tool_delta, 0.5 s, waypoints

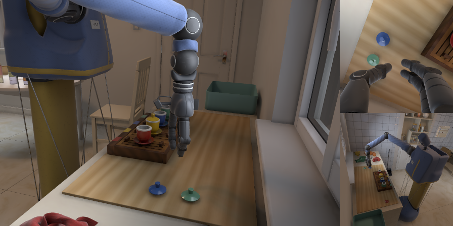R 44 348 762, 0 100 1, -18 -1 98, 22, tips 0 -23 177, 15 22 178, -15 22 178. Base. Camera 475, 1 30 95, 100 -4 0

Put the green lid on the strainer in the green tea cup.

R483395532501499500501t500499500i500500500m500501500
